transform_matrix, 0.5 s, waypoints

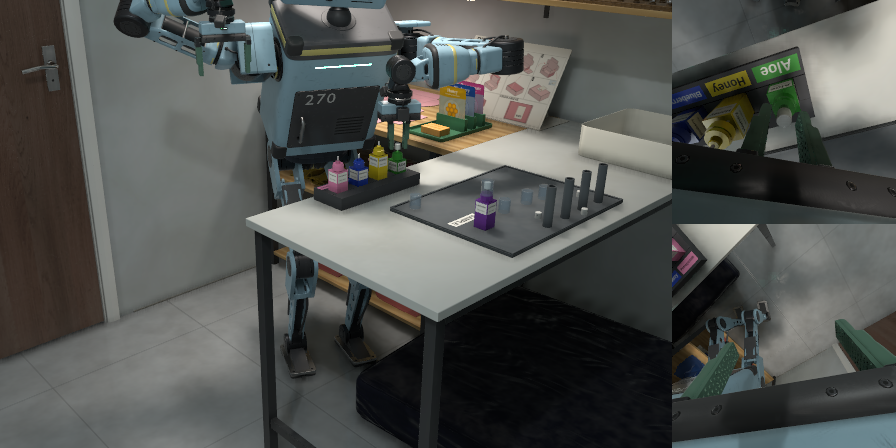R 268 -360 339, 0 0 -100, 0 -100 0, 110. L 346 100 115, 0 0 -100, 12 99 0, 29. Base. Camera 2190 -705 736, -87 29 -40, 32 95 0
right matrix: 1.000 -0.001 0.002 0.268 -0.001 -1.000 0.000 -0.360 0.002 0.000 -1.000 0.339; gripper: 0.110
left matrix: -0.993 0.118 0.002 0.346 0.118 0.993 -0.002 0.100 -0.002 -0.002 -1.000 0.115; gripper: 0.029
base: 0.000 0.000 0.000

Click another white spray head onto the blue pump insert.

right matrix: 1.000 -0.001 0.002 0.268 -0.001 -1.000 0.001 -0.360 0.002 -0.001 -1.000 0.338
left matrix: -1.000 0.016 0.003 0.353 0.016 1.000 -0.002 0.112 -0.003 -0.002 -1.000 0.140
